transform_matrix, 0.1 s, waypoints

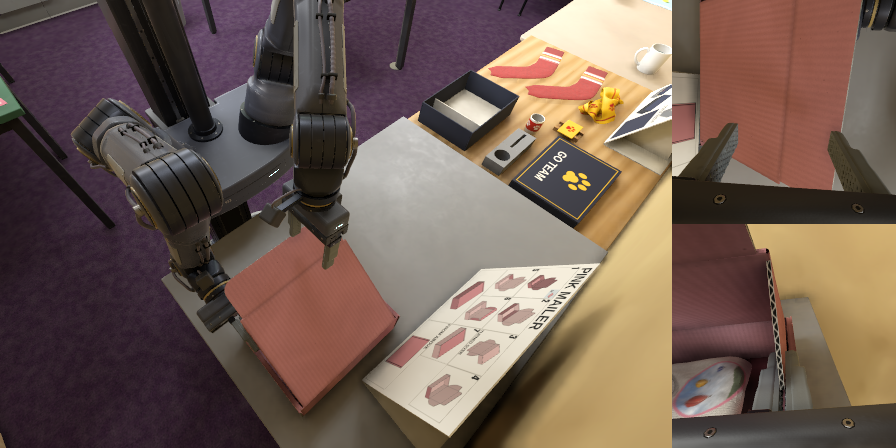R 493 -228 114, 97 -2 -25, -3 -100 -2, 2. L 474 -61 283, 3 -16 -99, -100 1 -3, 80. Base. Camera 729 -251 832, -39 39 -83, 68 73 2
right matrix: 0.248 -0.026 0.968 0.493 -0.021 -1.000 -0.021 -0.228 0.969 -0.015 -0.248 0.114; gripper: 0.002
left matrix: -0.018 -0.999 0.030 0.474 -0.988 0.013 -0.155 -0.061 0.155 -0.033 -0.987 0.283; gripper: 0.080
base: 0.000 0.000 0.000

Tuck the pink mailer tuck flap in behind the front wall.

right matrix: 0.249 -0.027 0.968 0.493 -0.024 -0.999 -0.021 -0.228 0.968 -0.018 -0.250 0.114; gripper: 0.000
left matrix: -0.018 -0.999 0.035 0.475 -0.989 0.012 -0.145 -0.069 0.145 -0.038 -0.989 0.282
